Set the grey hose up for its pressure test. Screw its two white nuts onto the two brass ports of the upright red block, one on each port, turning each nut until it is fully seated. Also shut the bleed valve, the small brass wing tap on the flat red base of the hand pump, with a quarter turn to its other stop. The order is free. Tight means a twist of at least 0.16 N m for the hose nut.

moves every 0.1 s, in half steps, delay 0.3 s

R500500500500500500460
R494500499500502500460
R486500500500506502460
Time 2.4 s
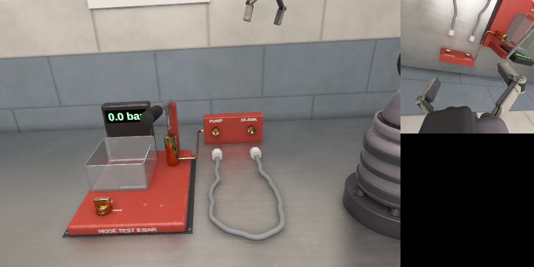C525 R535515440478597505418484446092

R472502497497512504460
R458504495497520504460
R443504490495528505463
R429506486493532507500
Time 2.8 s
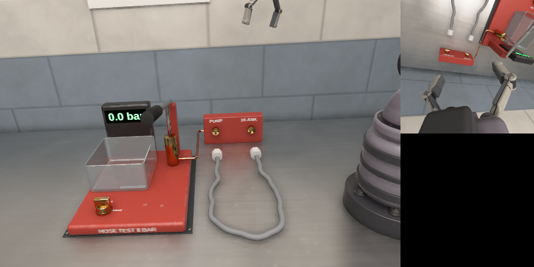C525 R533515440477597505416483448075

R422506481492534509500
R419508476492534509500
R418508470490536509500
R420508466490536511500
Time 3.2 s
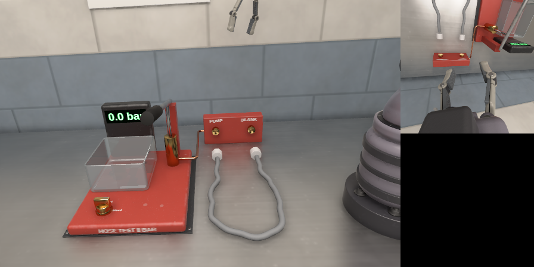C525 R520516438475597506408478467039

R421510462490534511500
R421510460488534510500
R421510460486534510500
R421512460485534508500
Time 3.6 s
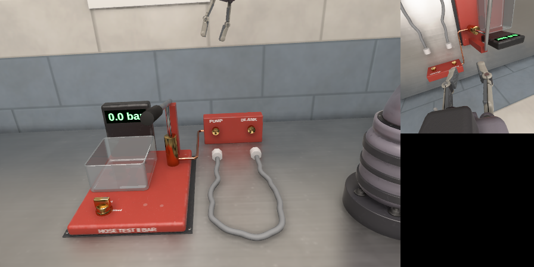C525 R503517432470595508405470493034

R421514460485534506500
R421516462483534503500
R421516464484534501500
R423518463484532501500
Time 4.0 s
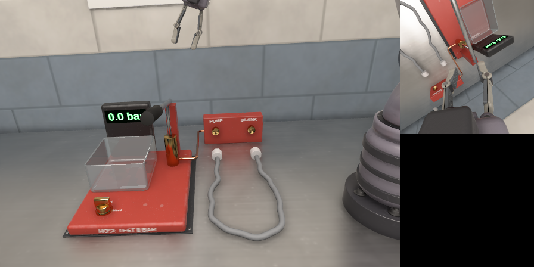C525 R486520423466594506408466520034

R424522457484532501500
R429524454484534501500
R431526450486534502500
R434528446486534500500
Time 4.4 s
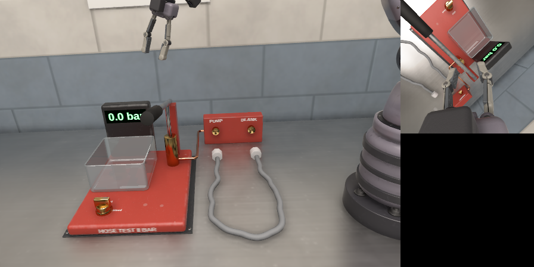C525 R469524415466594503417469545034

R438532445484534499500
R444536444484534499500
R452544449486534498500
R459552455487534494500
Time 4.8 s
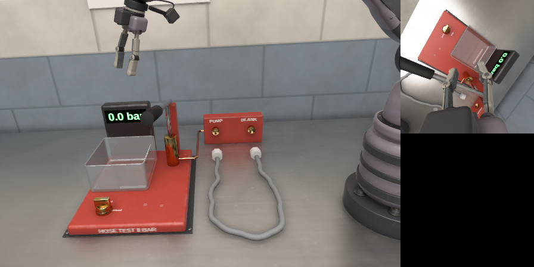C525 R454529405467594502431475568034

R468560462487534492500
R475568469489534490500
R480572474492534488500
R484576475492534488500
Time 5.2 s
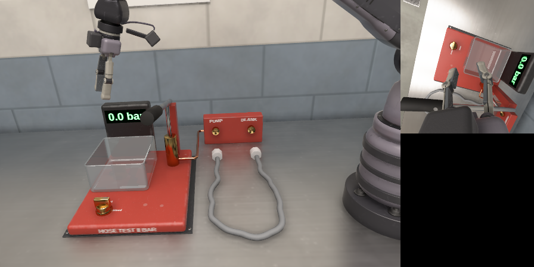C525 R444539394470596500450485585034

R488576474492534488500
R492578474492534488500
R496572477494532489500
R497564479496528489500
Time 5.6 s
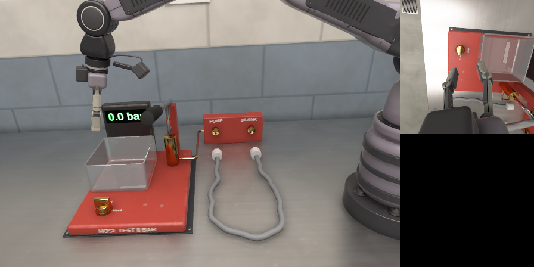C525 R440555389478598500472494596034

R499548484497520491500
R500532490499514496500
R501516496
R500506498500502500500
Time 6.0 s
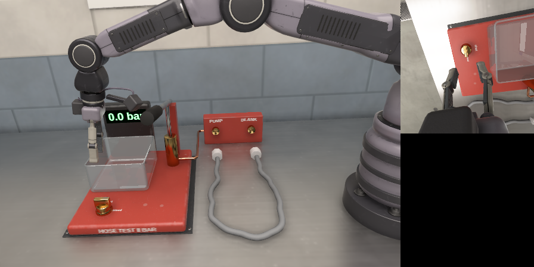C525 R439569384487599500493499600034

hold
R500500500
R500500500500500500496
R498508500
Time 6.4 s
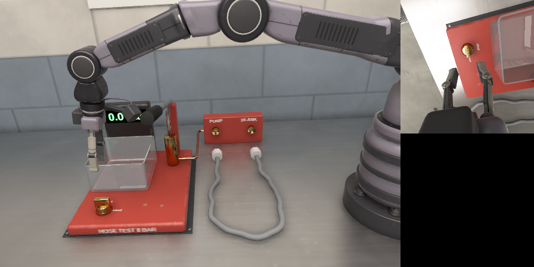C525 R439572383488599500498500600034

R496520501500500502500
R494540501499502504500
R492562501499502506500
R490574500499502506500
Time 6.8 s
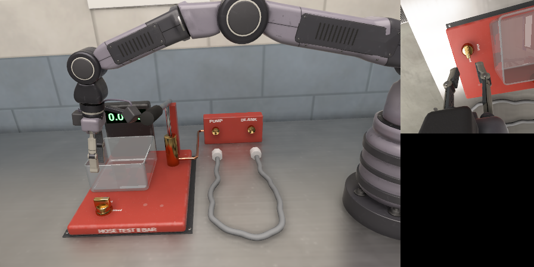C525 R439574383488599500498500600030

R492576501
R494564501501500504500
R498550500
R498536500
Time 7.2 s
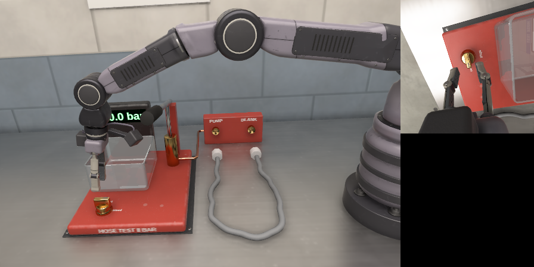C525 R437587383484599500499500600030

R498522500
R500512500
hold
hold
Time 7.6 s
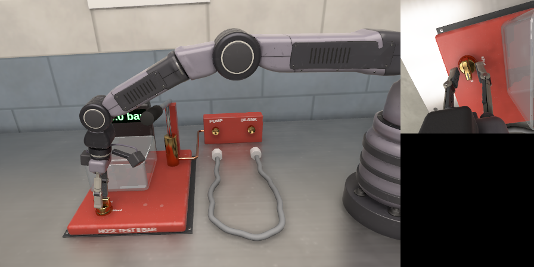C525 R437597383483598500499499600030

R500500500500500500470
hold
hold
hold
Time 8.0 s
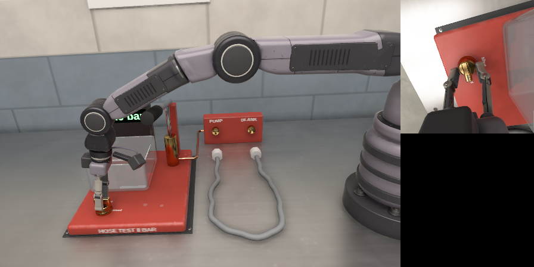C525 R437597383483598500499499600030

hold
hold
hold
hold
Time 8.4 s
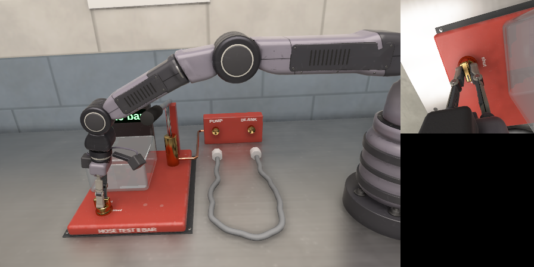C525 R437597383483598500499499600011

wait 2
R500500500504478501500
R500500500508452499500
R500500500514426500500
R500500500518406501500
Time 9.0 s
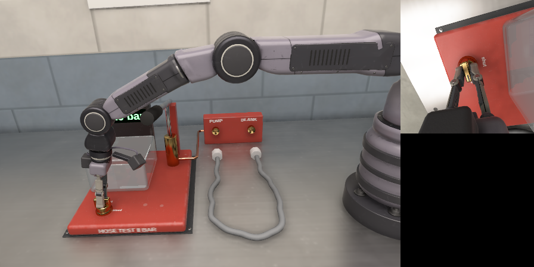C525 R437597383483598500499499600011

R500500500520396501500
R500500500522394502500
R500500500522396502500
R500500500522402502500
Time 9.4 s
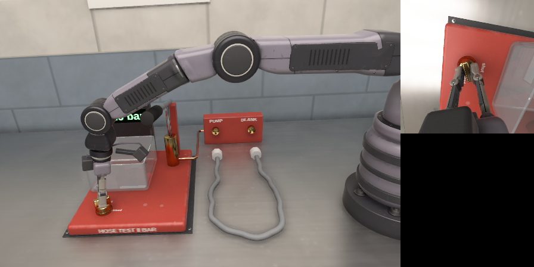C525 R437597383483598499451493587011

R500500502518420503500
R500500502514438502500
R500498502510458502500
R500498502508472501500
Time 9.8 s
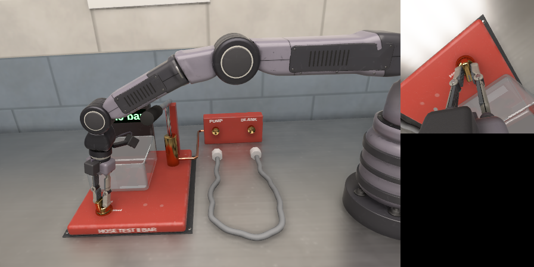C525 R437598383483599499406484530013

R500498502506484503500
hold
hold
R500500500502496502516
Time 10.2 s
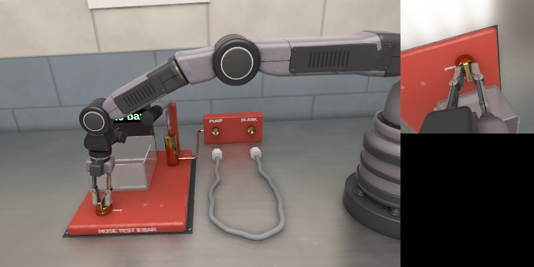C525 R437597383484599500401484496013

hold
hold
hold
hold
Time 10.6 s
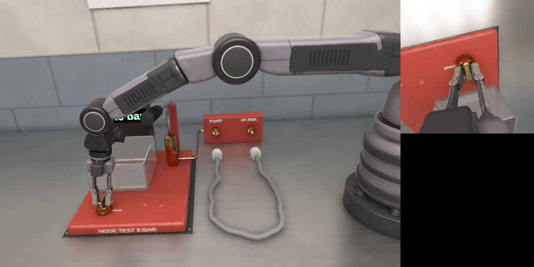C525 R437597383483599500402483493015

hold
hold
hold
R498488500
R498472500
